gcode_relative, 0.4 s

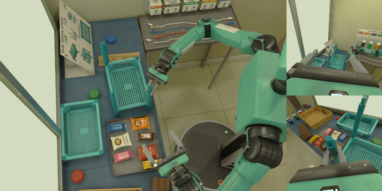R 573 -10 239, 29 74 -61, 93 -37 -1, 23. L 476 313 501, 68 -73 -7, -73 -67 -8, 110. Base. Camera 498 582 1433, 8 -42 -90, -97 -24 3

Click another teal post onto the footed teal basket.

T1 G91 G1 X-0.5 Y-0.2 Z-4.6 A-0.1 B-0.4 C0.0 S48.0
T2 G91 G1 X-0.5 Y-0.2 Z0.2
